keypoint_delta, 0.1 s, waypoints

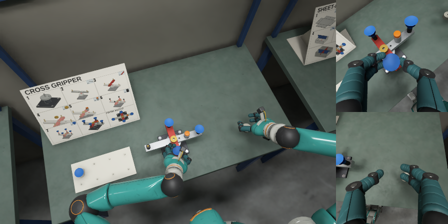R 332 937 387, -26 78 56, 91 0 42, 36, tips 0 -27 146, 12 26 146, -12 26 147. L 47 966 267, 12 73 67, 91 20 -37, 26, tips 0 22 146, 12 -21 146, -12 -21 147. Base. Camera 1108, 1 91 41, 100 -1 0

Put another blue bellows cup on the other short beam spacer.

R499500500496500499505501502t500500500i500501500m500500500 L508500502497500500505502497t500499500i500500500m500502499 B500500500
